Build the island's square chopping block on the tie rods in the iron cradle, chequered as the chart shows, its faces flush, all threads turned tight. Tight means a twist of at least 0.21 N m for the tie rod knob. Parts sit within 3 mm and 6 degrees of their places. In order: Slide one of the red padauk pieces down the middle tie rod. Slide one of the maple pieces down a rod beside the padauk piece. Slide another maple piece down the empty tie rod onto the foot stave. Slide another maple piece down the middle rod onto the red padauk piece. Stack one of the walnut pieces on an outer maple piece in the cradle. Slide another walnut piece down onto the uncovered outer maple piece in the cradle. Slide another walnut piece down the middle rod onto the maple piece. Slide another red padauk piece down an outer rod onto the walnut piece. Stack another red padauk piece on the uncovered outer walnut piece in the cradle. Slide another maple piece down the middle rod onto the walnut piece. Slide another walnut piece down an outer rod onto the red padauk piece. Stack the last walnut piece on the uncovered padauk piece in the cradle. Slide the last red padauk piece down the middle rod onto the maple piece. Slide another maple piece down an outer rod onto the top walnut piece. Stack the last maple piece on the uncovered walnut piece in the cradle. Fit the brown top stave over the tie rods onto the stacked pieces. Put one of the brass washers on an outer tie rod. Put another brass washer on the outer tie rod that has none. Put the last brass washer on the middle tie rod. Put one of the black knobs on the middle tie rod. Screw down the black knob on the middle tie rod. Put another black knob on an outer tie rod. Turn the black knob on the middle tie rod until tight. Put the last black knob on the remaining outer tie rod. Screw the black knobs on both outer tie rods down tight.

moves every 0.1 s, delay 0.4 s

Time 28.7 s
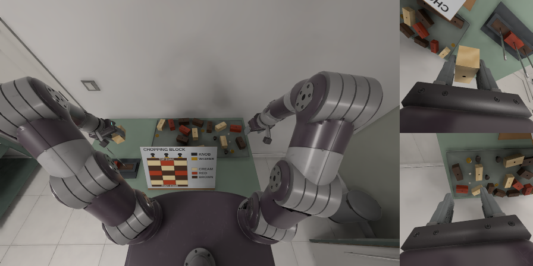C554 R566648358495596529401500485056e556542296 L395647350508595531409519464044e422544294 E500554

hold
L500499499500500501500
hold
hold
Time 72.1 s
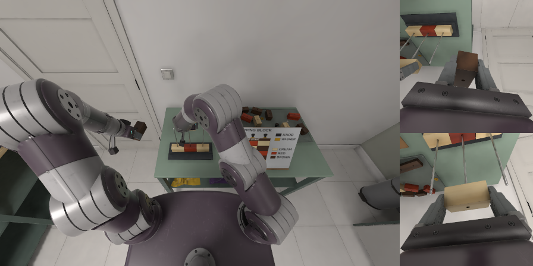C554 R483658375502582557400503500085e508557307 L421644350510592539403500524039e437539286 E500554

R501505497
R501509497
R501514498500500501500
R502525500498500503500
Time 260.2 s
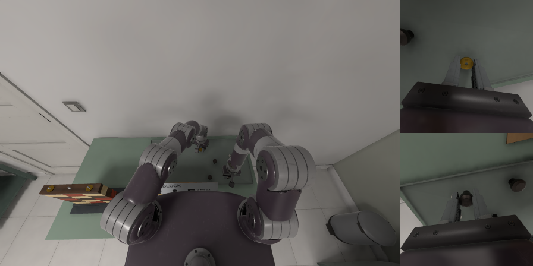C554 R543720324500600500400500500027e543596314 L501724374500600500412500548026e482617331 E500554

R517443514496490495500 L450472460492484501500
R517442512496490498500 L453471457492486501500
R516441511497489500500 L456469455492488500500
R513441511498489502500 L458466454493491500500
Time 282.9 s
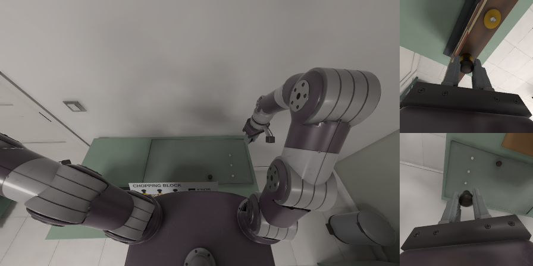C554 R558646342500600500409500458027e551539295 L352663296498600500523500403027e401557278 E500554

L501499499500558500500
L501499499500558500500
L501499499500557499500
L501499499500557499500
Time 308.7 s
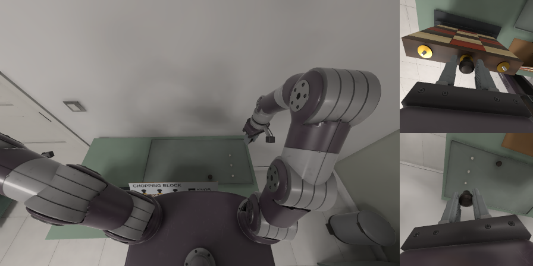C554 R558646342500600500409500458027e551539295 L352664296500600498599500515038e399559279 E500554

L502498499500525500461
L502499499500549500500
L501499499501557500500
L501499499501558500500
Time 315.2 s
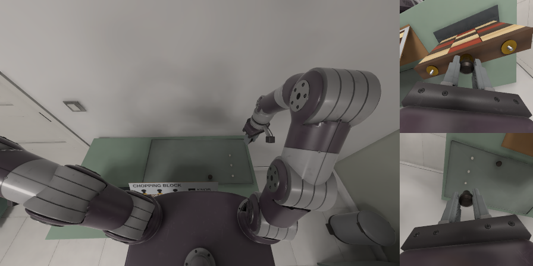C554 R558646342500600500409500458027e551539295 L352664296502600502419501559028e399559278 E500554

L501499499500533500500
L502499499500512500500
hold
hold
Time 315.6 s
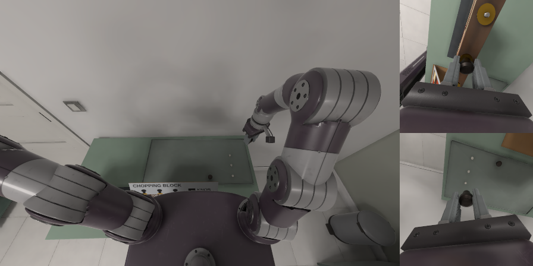C554 R558646342500600500409500458027e551539295 L352664296502600500491500600028e399559278 E500554

L501499499500500500517
hold
hold
hold
hold
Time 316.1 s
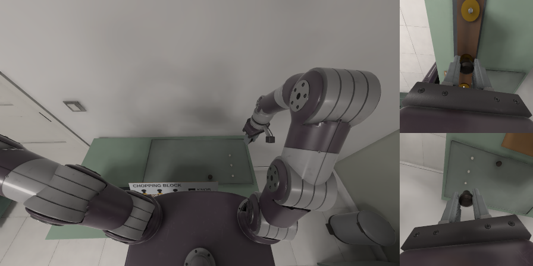C554 R558646342500600500409500458027e551539295 L352664296502600499510500599027e399559279 E500554

hold
L501498499500477500494
L501498499500453501500
L501499499500444501500
L502499499500444500500
L502499499500444500500
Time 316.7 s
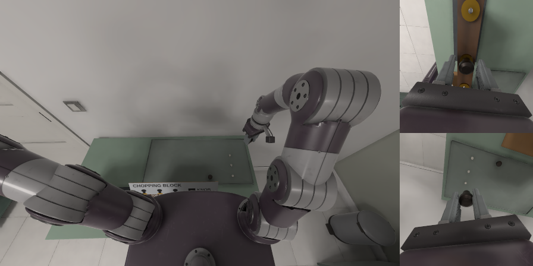C554 R558646342500600500409500458027e551539295 L352664296502600499510501599044e399559279 E500554

L501499499500444500500
L501499499500444500500
L502499499500445500500
L502499499499444500500
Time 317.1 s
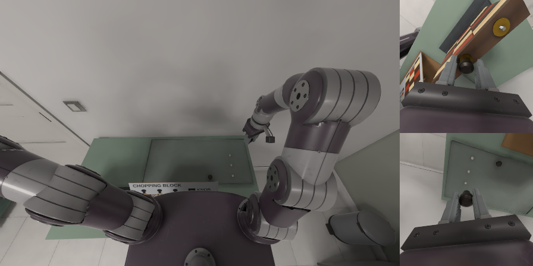C554 R558646342500600500409500458027e551539295 L352664296502600501437500578038e399559278 E500554

L501499499499444500500
L501499500500444500500
L501499499500444500500
L501499499500444500500
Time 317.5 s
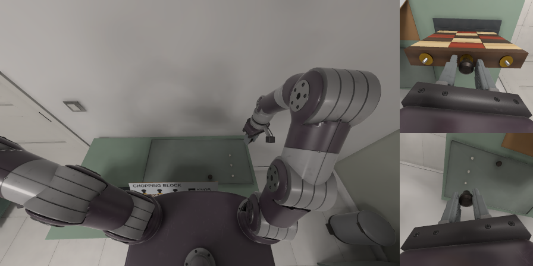C554 R558646342500600500409500458027e551539295 L352664295500600502400500504038e400558278 E500554

L501499499500448500500
L501499499500468500500
L501498499500493500461
L501498499500522500500
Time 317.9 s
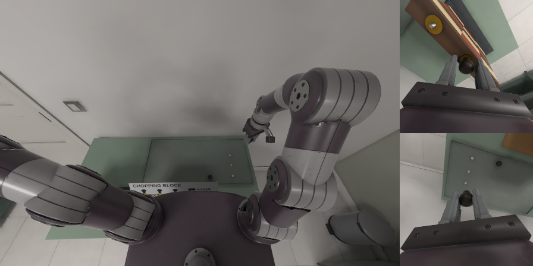C554 R558646342500600500409500458027e551539295 L352664296499600501425500434038e400558278 E500554

L501499499501545500500
L501499499501555500500
L501499499500557500500
L501499499500557500500
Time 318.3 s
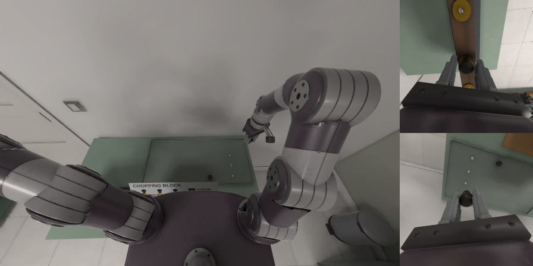C554 R558646342500600500409500458027e551539295 L352664296498600500473500404037e400558278 E500554

L501499499500557500500
L501499499501557500500
L501499499501557500500
L501499499500557501500
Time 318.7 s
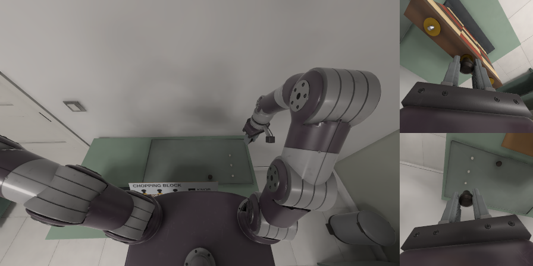C554 R558646342500600500409500458027e551539295 L352664296499600502415500448028e400558278 E500554

L501499499500557501500
L501499499501557500500
L501499499501557500500
L501498499501556500500
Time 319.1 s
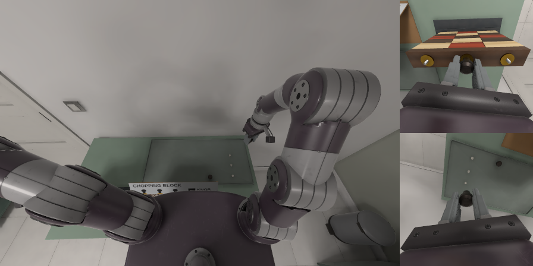C554 R558646342500600500409500458027e551539295 L352664296502600502405501530028e399559278 E500554

L501498499500553500500
L501498499500533500500
L501499499501512500500
L501499498501503501500
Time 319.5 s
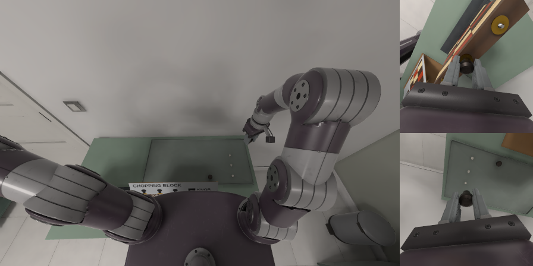C554 R558646342500600500409500458027e551539295 L352664296502600501460500592028e399559278 E500554

hold
hold
L501499499500500500517
hold
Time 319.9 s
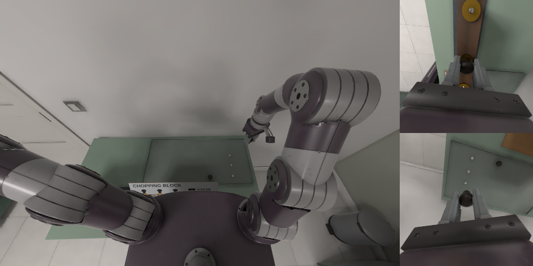C554 R558646342500600500409500458027e551539295 L352664296503600499510500600028e399559279 E500554

hold
hold
hold
hold
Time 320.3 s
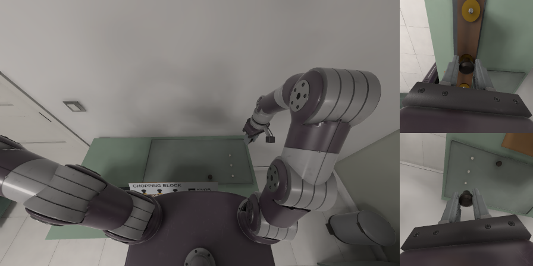C554 R558646342500600500409500458027e551539295 L352664295502600500510500599032e399559278 E500554

L502498499500477500494
L502498499500453500500
L501499499500444500500
L501499499500444500500
L501499499500444500500
L501499499500444500500
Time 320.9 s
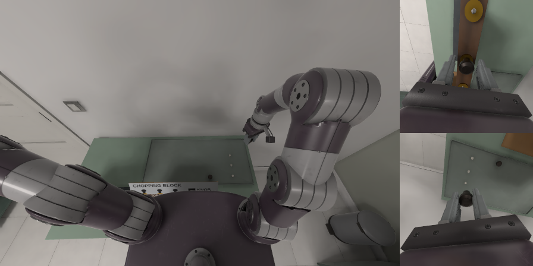C554 R558646342500600500409500458027e551539295 L352664295502600500496500600039e399559278 E500554

L502499499499444500500
L502499500499444500500
L501499500500444500500
L501499499500445500500
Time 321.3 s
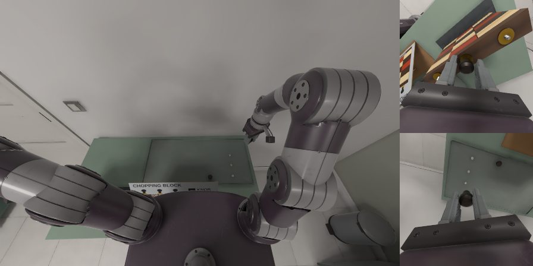C554 R558646342500600500409500458027e551539295 L352664295501600502422500563038e399558278 E500554

L501499499500444500500
L501499499500444500500
L501499499500444500500
L501499499500448500500
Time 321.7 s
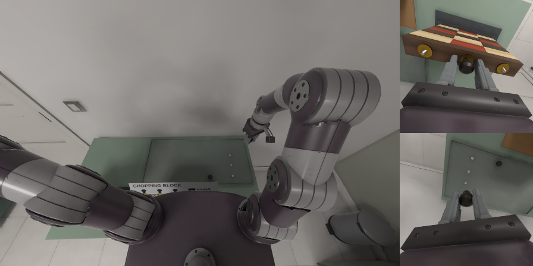C554 R558646342500600500409500458027e551539295 L352664296500600502400500493038e400558278 E500554

L501499499500467500500
L501499499500492500461
L501499499500523500500
L501498499500546500500
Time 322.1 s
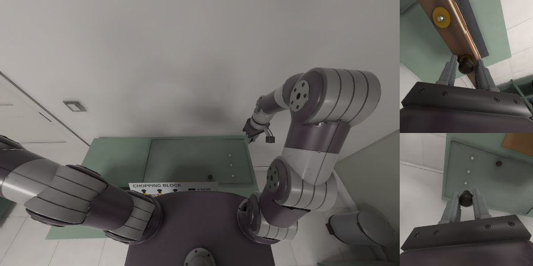C554 R558646342500600500409500458027e551539295 L352664296498600501449500414038e400558278 E500554

L501498499500555500500
L501498499501557500500
L501499498501557500500
L501499498500557500500
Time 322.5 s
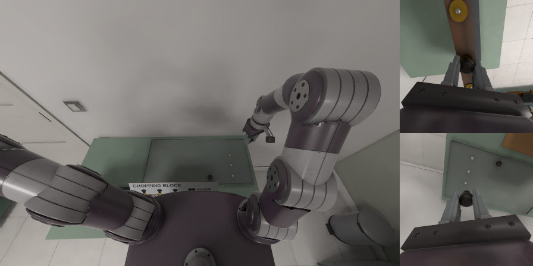C554 R558646342500600500409500458027e551539295 L352664296498600501469500405028e400558278 E500554

L501499499500557500500
L501499500501557500500
L501499499501557501500
L501499499501556501500
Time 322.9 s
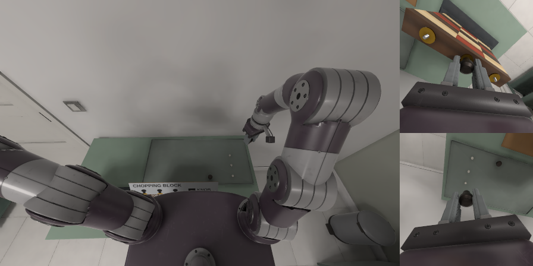C554 R558646342500600500409500458027e551539295 L352664295500600502406501467028e399558278 E500554

L501499499500557501500
L502498499500558500500
L502498499501557500500
L501499499501552500500
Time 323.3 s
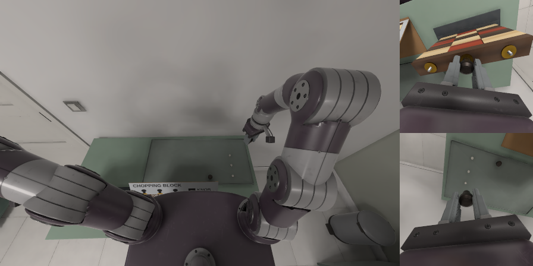C554 R559646342500600500409500458027e551539295 L352664295502600502413501550028e399559278 E500554

L501499499500533500500
L501498499500512500500
hold
hold
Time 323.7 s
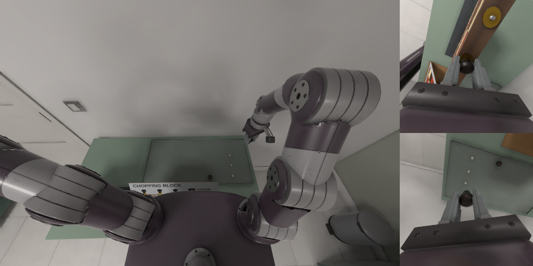C554 R559646342500600500409500458027e551539295 L352664295502600500471501596028e399559278 E500554

hold
hold
hold
hold
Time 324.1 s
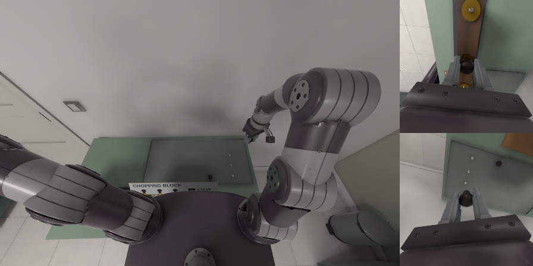C554 R558646342500600500409500458027e551539295 L352664296502600499510501599027e399559279 E500554

hold
L501498498500501500517
hold
L501498499
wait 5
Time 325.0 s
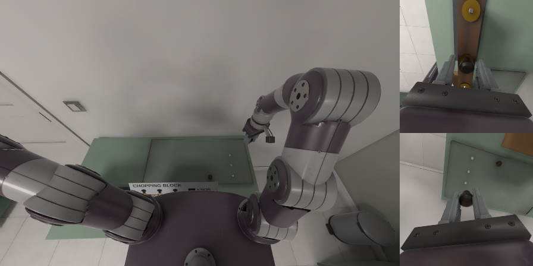C554 R558646342500600500409500458027e551539295 L352664296503600499511501599044e399559279 E500554

L502500499
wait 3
L501479499
L503462502501500501500
L512467517501500503500
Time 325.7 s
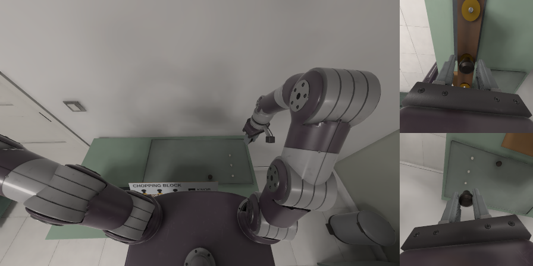C554 R558646342500600500409500458027e551539295 L352664296503600499511501599044e399559279 E500554

L522482534501501504500
L530497545502502505500
L535509550503503505500
L540515549503503504500
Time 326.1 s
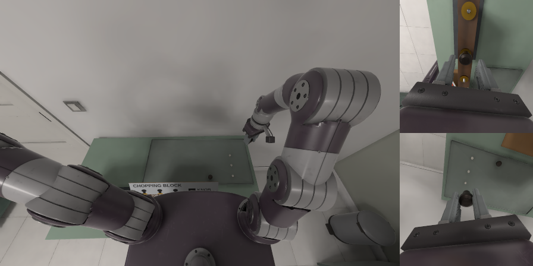C554 R559646342500600500409500458027e552539295 L353656296502600500511500599044e403555278 E500554

L545516545504503503500
L549516540505503502500
L552517536504503501500
L556518532504504500500
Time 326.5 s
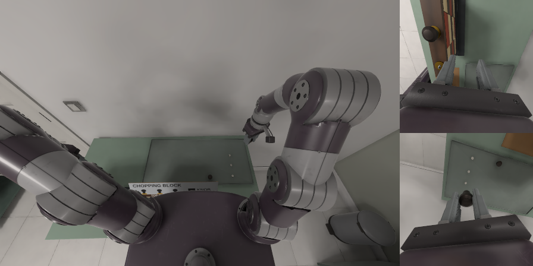C554 R558646342500600500409500458027e551539295 L366655317493600503514498599044e412551285 E500554

L558518528504504499500
L560518523504503498500
L562519517503503497500
L563519512502503497500
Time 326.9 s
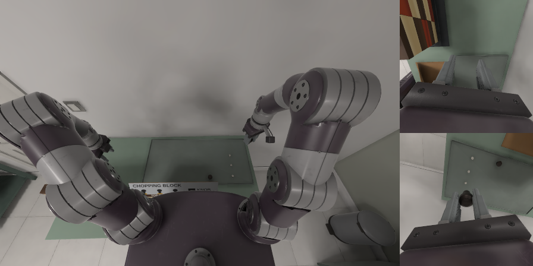C554 R558646342500600500409500458027e551539295 L388662335490599508519494598044e421552294 E500554

L564520507502502496500
L564520502501502496500
L564521497499502496500
L564522493499501496500
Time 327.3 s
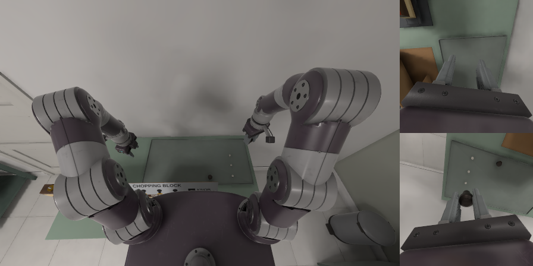C554 R558646342500600500409500458027e551539294 L411670343492599512523490597044e431554302 E500554

L564522489498500496500
L563523485497500496500
L561524483497499497500
L560526480496498497500
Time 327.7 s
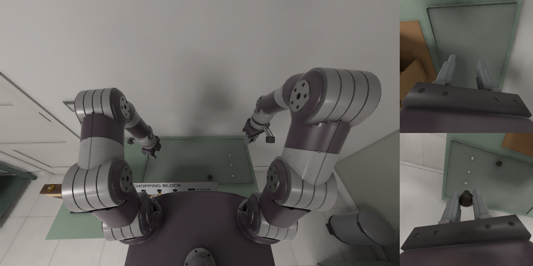C554 R558646342500600500409500458027e551539295 L441680344497599512525489596044e444558309 E500554

L559527479496497498500
L558528479496495499500
L557528480497494499500
L557529481497492499500
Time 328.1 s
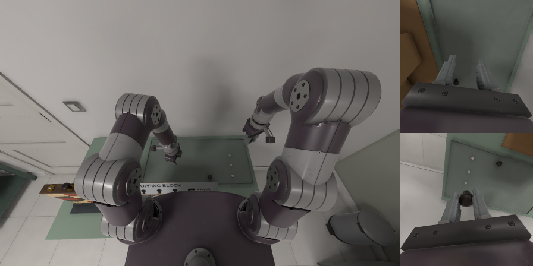C554 R558646342500600500409500458027e551539294 L468690339500600507523493597044e460566313 E500554

L556528483498491500500
L550528487499491500500
L541528490499492499500
L528523494500494498500
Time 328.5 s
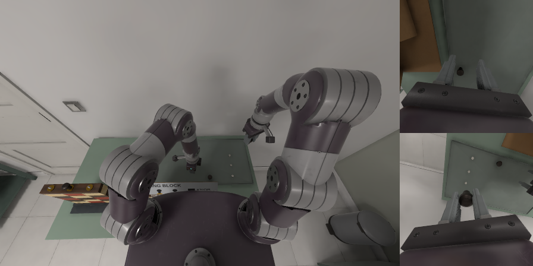C554 R558646342500600500409500458027e550539294 L493703330500600502515498599044e480577314 E500554

L516516496500496498500
L507508498
hold
hold
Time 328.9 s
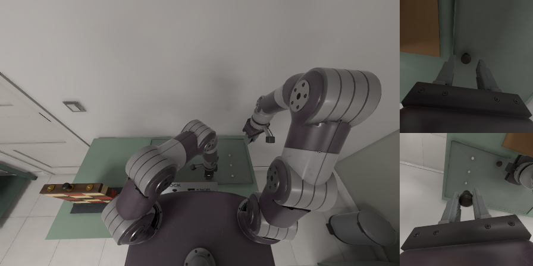C554 R558646342500600500409500458027e550539295 L511714326499600500504500600044e497590310 E500554

hold
hold
hold
L497500499
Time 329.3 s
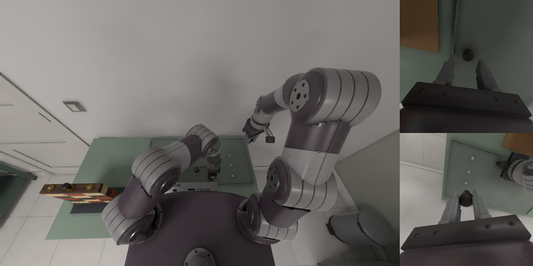C554 R558646342500600500409500457027e550539294 L516719325500600500500500600044e500595310 E500554

hold
hold
hold
L499507501
L500516503
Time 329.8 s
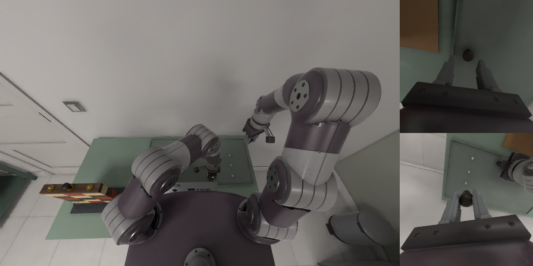C554 R558646342500600500409500458027e550539295 L516719325500600500500500600044e499595310 E500554

L500522503
L499524501
L499519500
L499511499
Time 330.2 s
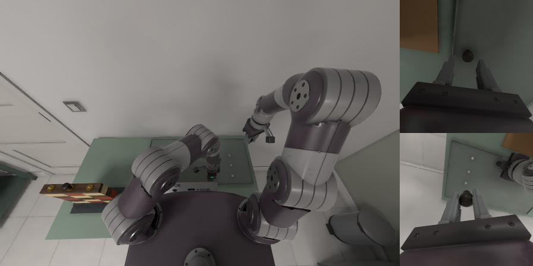C554 R558646342500600500409500458027e550539295 L516720325500600500500500600044e499596310 E500554

hold
L500500499
hold
L499499499500500500460
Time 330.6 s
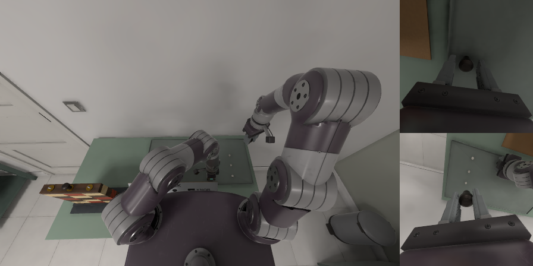C554 R558646342500600500409500458027e550539294 L516730326500600500500500600044e500606312 E500554

L499499499500500500460
L499500499500500500469
hold
hold
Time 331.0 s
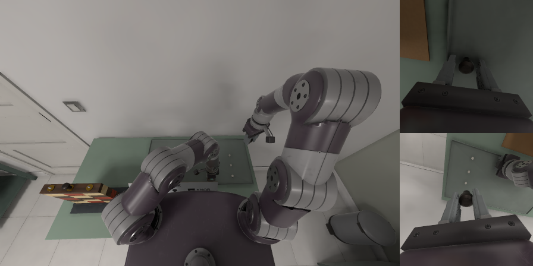C554 R558646342500600500409500458027e550539295 L516731326500600500500500600044e500607312 E500554

hold
L499480499
L497461499500499500500
L488454500499492501500
R496499497 L475456500498483502500
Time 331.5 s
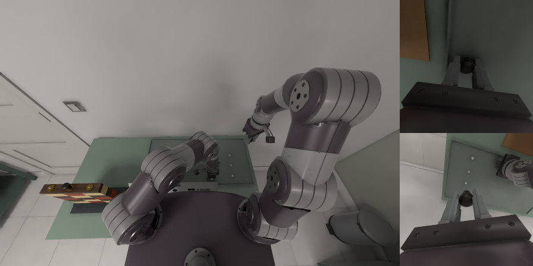C554 R558646342500600500409500458027e550539295 L516731326500600500500500600027e500607312 E500554

R482500495499500499500 L462457500496474503500
R466502492 L453457501496466503500
R453504488498500500500 L451456502496462503500
R445506484498499500500 L453455503497461503500
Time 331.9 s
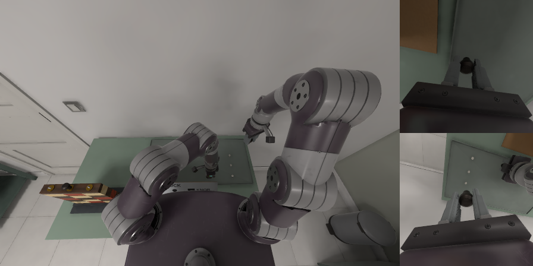C554 R558646342500600500409500458027e550539295 L512716326500600499491501600027e498594311 E500554

R443507483498499500500 L457453504498461503500
R442509482498500500500 L459450505498461502500
R443510483 L461449506499463502500
R443510485500500501500 L462448506500465502500
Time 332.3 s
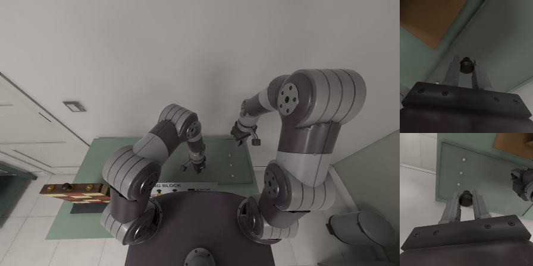C554 R543648338501600497409500458027e545538294 L493697328499600494444505583027e484576312 E500554

R442509486 L461449504501466502500
R442507487502500502500 L460450501502467502500
R447505488503500503500 L457451496502468502500
R455503489502500503500 L456455491502469503500
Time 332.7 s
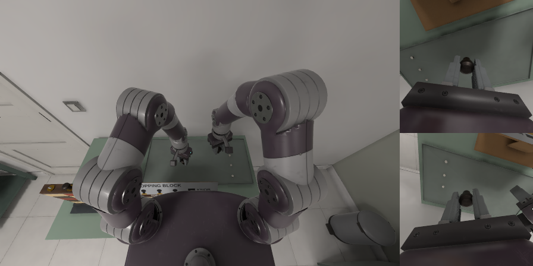C554 R521652333503600495410501457027e533540295 L478678330502600492411505545027e467558307 E500554

R467501492502500503500 L459461488502472503500
R479500495e494502498 L465468486501476504500e491483471
R490500498 L474477488500482503500e495486481
R498499500e498501501 L483486492500489502500e497491489
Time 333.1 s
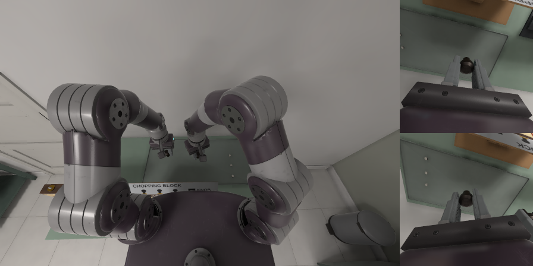C554 R495655327502600499410502457027e521543294 L458654331504600497400503491027e454543292 E500554

R501499500 L492493496500495502500
hold
hold
hold
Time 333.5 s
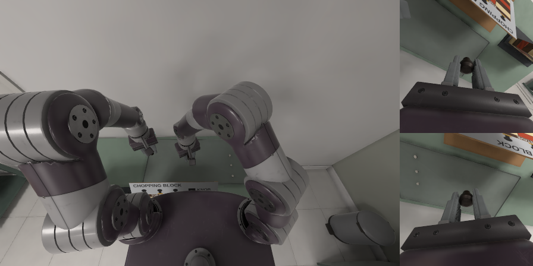C554 R486657326501600500410500457027e516546294 L444643327501600500408501460027e449536279 E500554

L501499498500499500500
B499502500
L501499499500500500500 B498508500
B496516500
L497499499 B494525501
